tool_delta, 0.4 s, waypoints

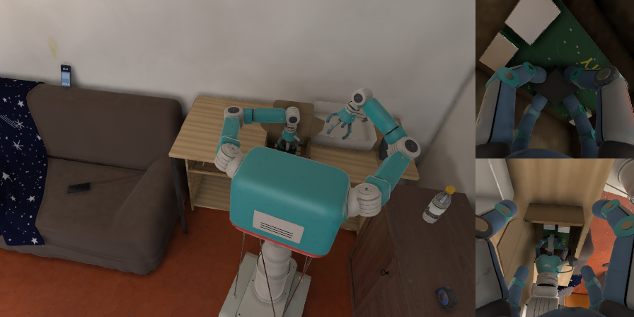R 501 935 1199, -28 95 12, -77 -15 -61, 100, tips 0 -57 123, 57 0 123, 0 56 123, -56 0 123. L 291 1112 1255, 0 100 1, -17 1 -99, 30, tips 0 22 122, 21 0 122, 0 -21 122, -22 0 122. Base. Camera 1155, 2 69 72, 100 -2 0

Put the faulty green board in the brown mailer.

R500500500500500500501t500500500i500500500m500500500r500500500 L500500520500500500485t500488495i486502494m498514494r517502492 B500500500
